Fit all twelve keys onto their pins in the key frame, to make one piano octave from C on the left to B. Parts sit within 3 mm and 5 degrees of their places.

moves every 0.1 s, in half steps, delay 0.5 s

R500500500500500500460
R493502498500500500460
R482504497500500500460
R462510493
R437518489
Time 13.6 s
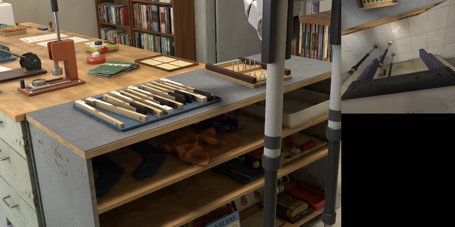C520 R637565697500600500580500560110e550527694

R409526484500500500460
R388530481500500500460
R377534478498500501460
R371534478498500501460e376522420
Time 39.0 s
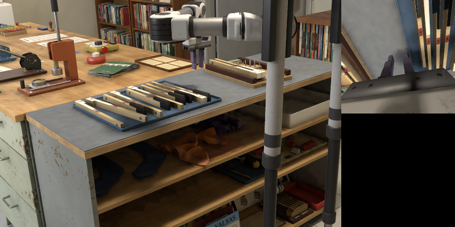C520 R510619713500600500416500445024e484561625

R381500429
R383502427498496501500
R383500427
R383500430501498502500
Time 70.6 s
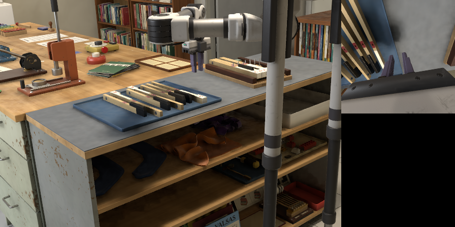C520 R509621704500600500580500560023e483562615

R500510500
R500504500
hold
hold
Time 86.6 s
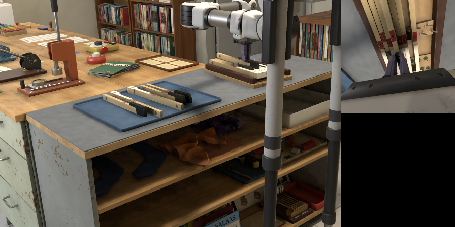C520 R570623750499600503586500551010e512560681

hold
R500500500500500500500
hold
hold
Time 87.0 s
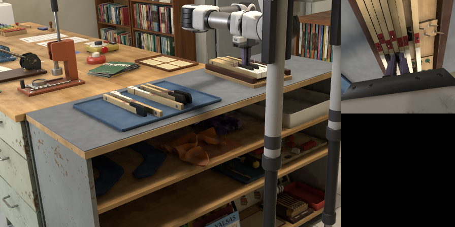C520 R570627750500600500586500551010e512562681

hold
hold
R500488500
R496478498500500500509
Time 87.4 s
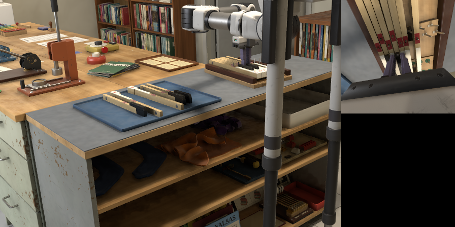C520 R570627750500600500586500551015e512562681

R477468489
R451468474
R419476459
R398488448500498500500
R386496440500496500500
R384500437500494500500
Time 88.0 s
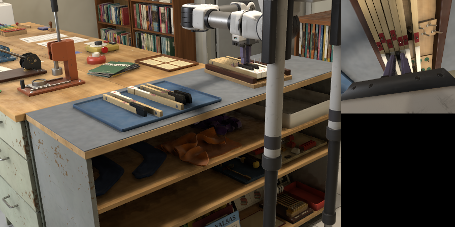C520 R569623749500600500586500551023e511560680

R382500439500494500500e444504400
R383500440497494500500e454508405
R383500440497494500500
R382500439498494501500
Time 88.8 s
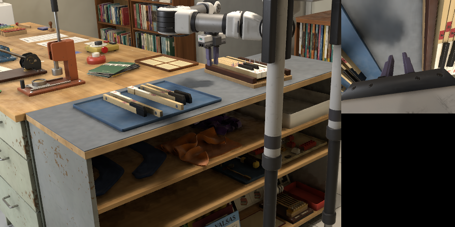C520 R526619727501600500583500555024e489559645

R382500439501494502500
R383502440500496500500
R385510442498496501500
R392522443498496501500
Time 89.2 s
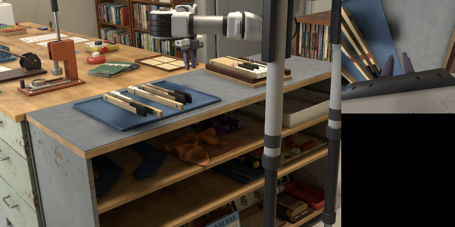C520 R502620714500600500581500559024e484558627

R411536453
R436546466
R466542482
R486528493
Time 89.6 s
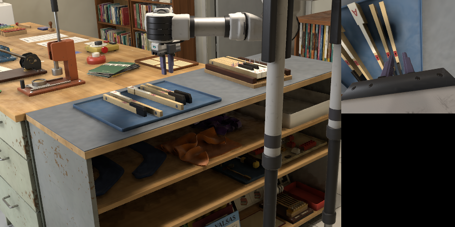C520 R479620702500600500578500562024e483558612

R497514500
R500508500
R501504502
hold
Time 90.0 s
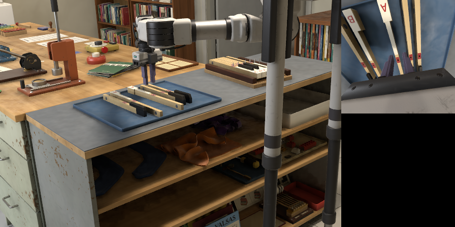C520 R465628695500600499578500563024e484562607

hold
R500500500
hold
R500504500
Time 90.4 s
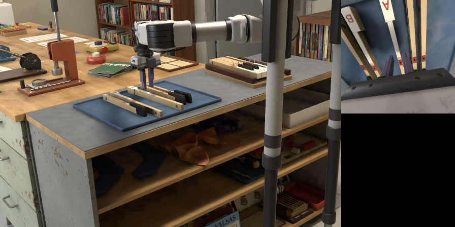C520 R464630694500600499578501563024e484563607

R500510500
R500520500e500518503
R500530500
R500530500
R500520500
R501512502
R501508502
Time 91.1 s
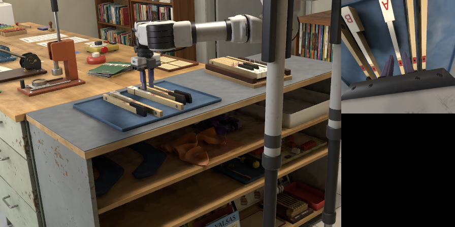C520 R464632695500600500578501563024e484565607

R500506500500500500476
hold
hold
hold
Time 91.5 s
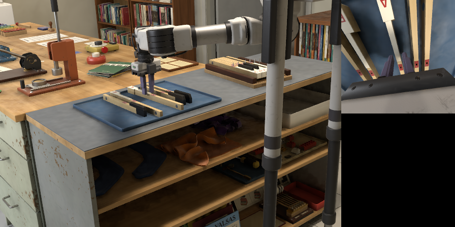C520 R465637695500600499578501563024e484567608

hold
hold
R500492500
R500482500
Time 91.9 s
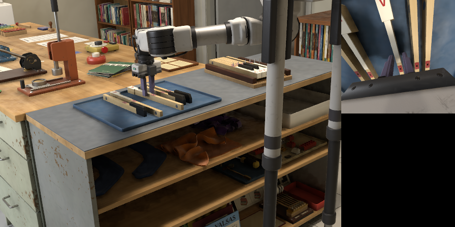C520 R465638695500600499578501563014e484568608

R500460500
R501436502
R519420510500494500500
R549416526500484500500
R580432542499468498500
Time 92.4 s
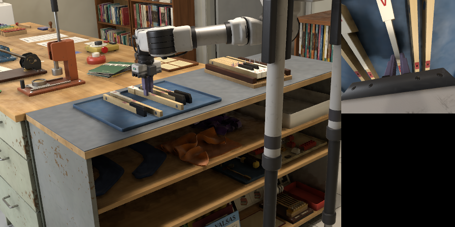C520 R464637695499600499578501563012e484567608

R601460555499452498500
R612484558499432498500
R617496560500414500500
R618498561502402499500e504500571
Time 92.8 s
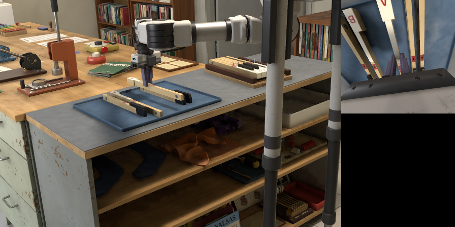C520 R467624696499600500576501565012e483560608

R618500561500396497500
R618500561500394497500
R615500561499392498500
R617500560500392500500
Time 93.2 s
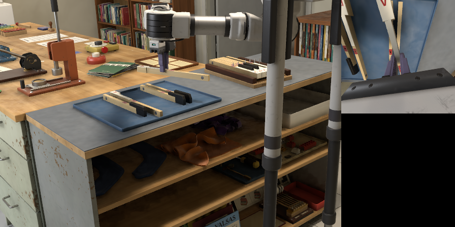C520 R487617707499600499546501589012e484555619

R617500560500392500500
R617500560502392499500
R616498563502392499500
R615498561502392499500
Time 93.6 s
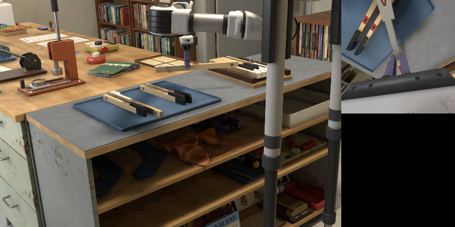C520 R511617719500600499476500597012e486554636

R616498563500392500500
R615500561500398500500e566502596
R616500563500408500500e572502591
R615500561502424499500e577502584
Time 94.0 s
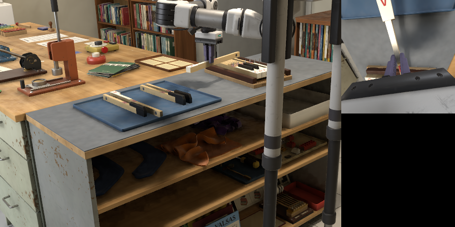C520 R534617731500600500416500554012e493552655

R615498561502442499500
R607502555503462500500
R593506548501480502500
R569510536
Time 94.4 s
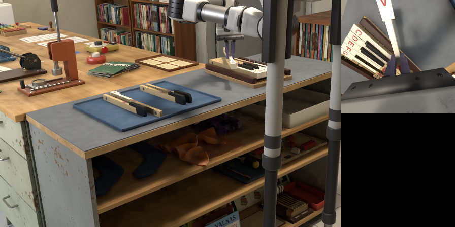C520 R558617744500600499401500484012e507551675

R540512521502498499500
R516512510
R504510505
hold
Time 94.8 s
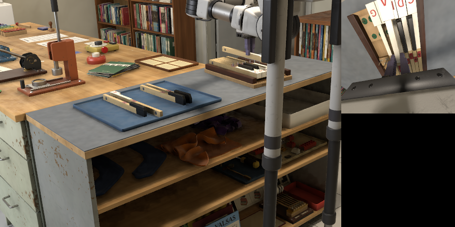C520 R580617756500600500414500450012e524551689

hold
hold
R500502500
R501506502500502500500
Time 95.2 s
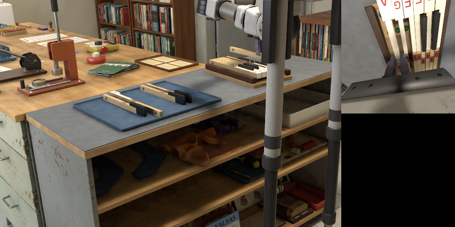C520 R588619760500600500415500448012e528553693

R501508502
R501506502
R500508500
R500510500
R500508500
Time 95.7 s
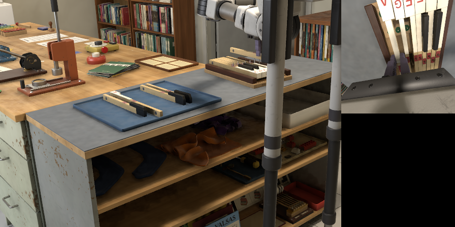C520 R588620760500600500414500448012e529554693

hold
hold
hold
R500508500
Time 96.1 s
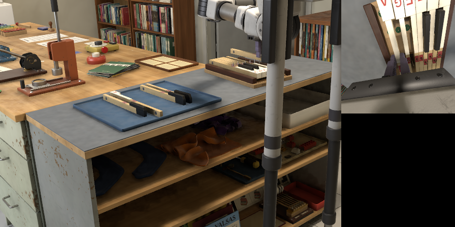C520 R588622760500600500414500449012e529554693

R500514500
R500522500
R500522500
R502522499
R500518500
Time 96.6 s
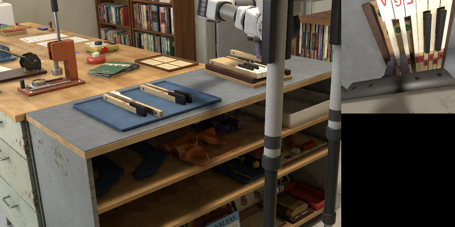C520 R588623760500600500414500449012e529555693

R500514500
R500510500500500500510
R500504500500500500504
hold
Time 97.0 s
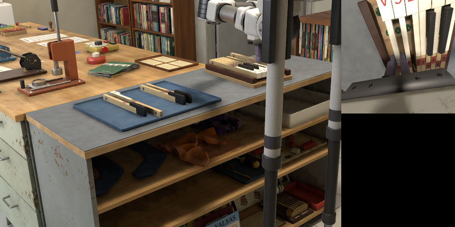C520 R588627760500600500414500449012e529557693

hold
hold
hold
hold
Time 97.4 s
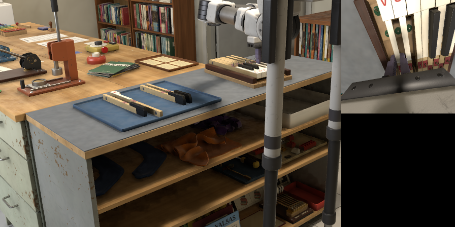C520 R588630760500600500414500449012e529558693

hold
R500490500
R499476498500500500508
R485456492
R467446481
R432458462
R403478444
R384494434500498500500
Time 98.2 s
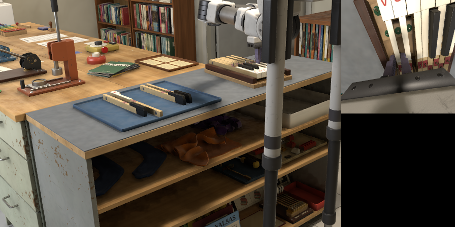C520 R588628760500600500414500449016e529557693

R381498431
R380500433498496501500e418500410
R380500433e424498402
R380502433498496501500e433498399
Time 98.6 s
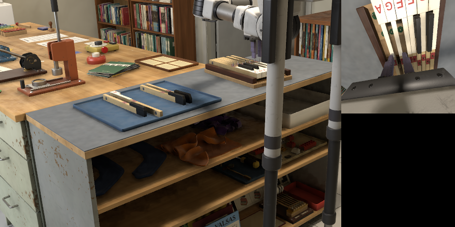C520 R578620755500600500414500449024e518552685

R380502430498496501500
R381500431497496500500
R381500431499496498500
R380500433500496500500
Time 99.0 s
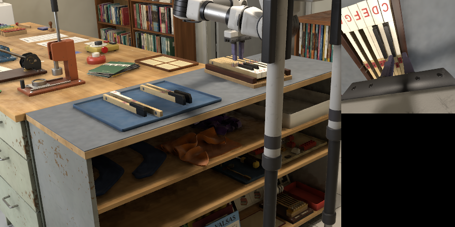C520 R555619741500600501415500447024e500551666

R380500433498496501500
R381500431498496501500
R381500431500496500500
R380500433500496500500
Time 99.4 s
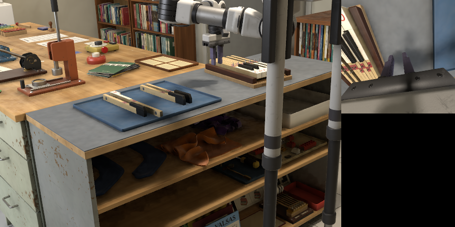C520 R531619727500600500416500445024e489550645

R380500433498496501500
R380500433498496501500
R381500431498496501500
R381502431500496500500
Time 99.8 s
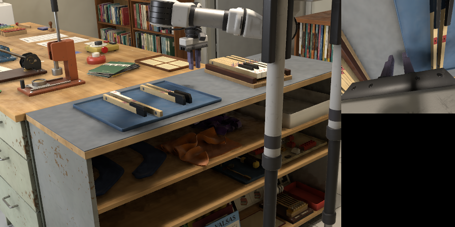C520 R506619713500600500418500443024e485549624

R381504431e503514449
R382510433500498503500e503520458
R389520438500498503500e502522469
R410538449e500524484
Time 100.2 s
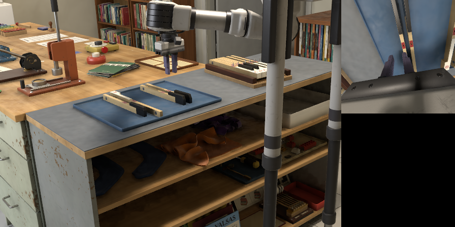C520 R482619700500600500419500441024e484550609

R433548463
R463542479
R485530492
R497516500
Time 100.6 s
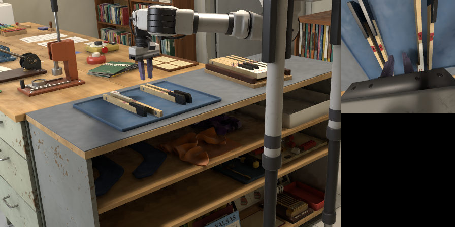C520 R458620686500600499421499439024e485553600

R498510501
hold
hold
hold
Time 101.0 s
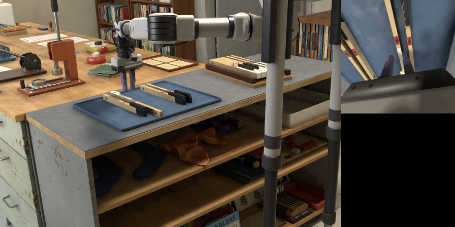C520 R447629679500600499421500439024e485558599

R501506502
R500514500
R500526500
R499532498
